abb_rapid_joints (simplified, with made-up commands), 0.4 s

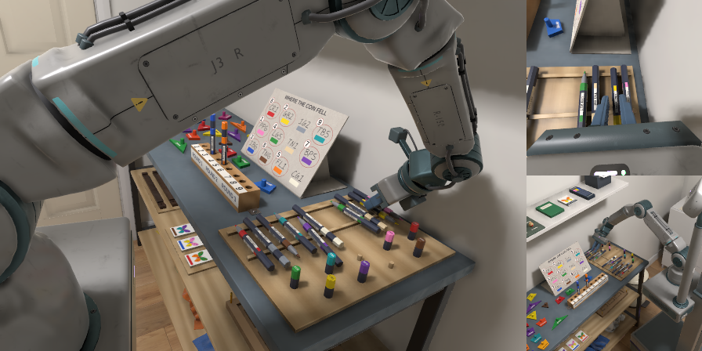R joints -3 56 7 78 45 52 52, 663 225 41, -3 64 -76, 97 20 13, 18. Torso joints 518. Base. Camera 202 -280 391, 33 84 -43, 94 -33 7
MoveAbsJ [-3.3,56.4,7.2,78.0,45.3,52.0,52.3], v10, fine, tool0;
g_MoveTo 17.6;
Set_torso [518.1];
Set_base [0.0,0.0,0.0];

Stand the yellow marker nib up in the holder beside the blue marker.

MoveAbsJ [-3.0,56.0,7.4,79.4,45.6,51.3,51.4], v20, fine, tool0;
Set_base [-0.1,0.0,0.0];
